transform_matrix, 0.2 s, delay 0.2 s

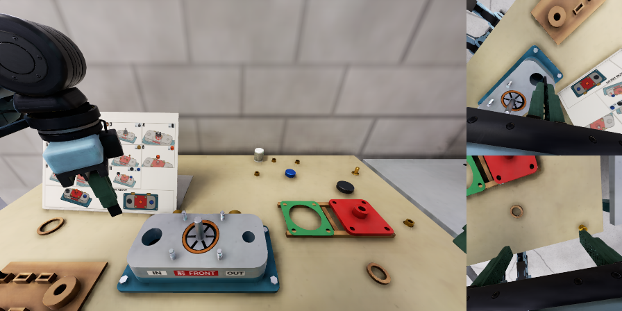R 370 -390 184, 0 -1 -100, -5 -100 1, 110. L 447 216 199, 0 1 -100, 83 55 0, 4. Base. Camera 236 0 409, 86 0 -51, 0 -100 0
right matrix: 0.999 -0.054 -0.001 0.370 -0.054 -0.999 -0.008 -0.390 -0.001 0.009 -1.000 0.184; gripper: 0.110
left matrix: -0.551 0.834 -0.002 0.447 0.834 0.551 0.007 0.216 0.007 0.002 -1.000 0.199; gripper: 0.004
base: 0.000 0.000 0.000

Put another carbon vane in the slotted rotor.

right matrix: 0.999 -0.054 -0.001 0.370 -0.054 -0.999 -0.007 -0.390 0.000 0.007 -1.000 0.184
left matrix: -0.733 0.680 -0.001 0.466 0.680 0.733 0.002 0.123 0.002 0.001 -1.000 0.218; gripper: 0.000
